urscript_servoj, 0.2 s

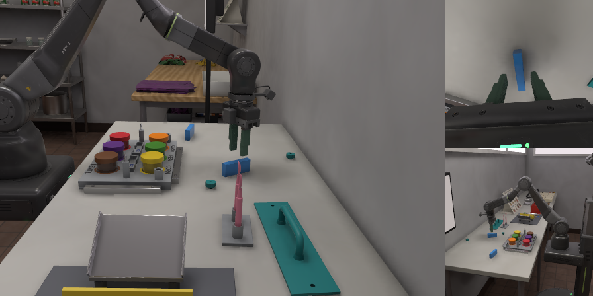R joints -5 49 66 0 65 -25, 658 -17 932, -1 0 -100, 50 -87 0, 40. Torso joints 453. Base. Camera 558 -970 1268, 6 94 -33, 100 -5 4
servoj([-0.0821, 0.8492, 1.1599, -0.0032, 1.1398, -0.4364])
rq_move(162)
set_torso([0.453])
set_base([0.000, 0.000, 0.0000])

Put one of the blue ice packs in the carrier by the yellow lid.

servoj([-0.0824, 0.8742, 1.1555, -0.0032, 1.1111, -0.4447])
set_base([0.000, 0.000, 0.0001])
